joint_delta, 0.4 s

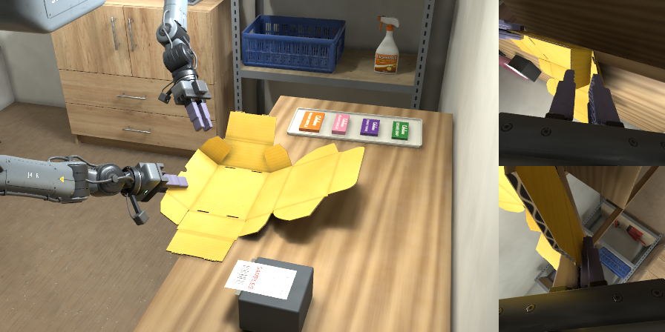R joints 15 43 -91 103 23 -5 -28, 290 -10 38, 50 75 -44, -66 1 -75, 7. L joints 22 74 -98 125 21 -14 68, 273 195 94, 52 -55 -65, 41 83 -38, 21. Torso joints 560. Base. Camera 806 -1051 784, -26 81 -52, 95 30 -2

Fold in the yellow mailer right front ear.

R501501500505497489501493 L468467458443605633207517 T499 B500500500
